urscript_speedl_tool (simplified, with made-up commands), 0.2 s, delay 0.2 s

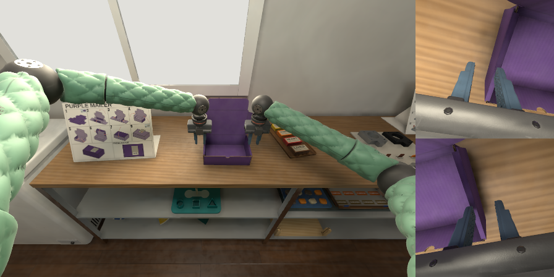R 231 558 622, 0 100 0, 100 0 -2, 30. L -38 559 626, 0 100 0, 100 0 -2, 30. Base. Head 0 40. Camera 1478, 0 65 76, 100 0 0

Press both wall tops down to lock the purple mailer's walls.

right: speedl(in_tool([0.033, -0.001, 0.042, 0.00, 0.00, 0.00]), a=5)
right: rq_move(185)
left: speedl(in_tool([0.031, -0.001, 0.041, 0.00, 0.00, 0.00]), a=5)
left: rq_move(185)
set_base([0.000, 0.000, 0.00])
set_head([0.00, 0.00])
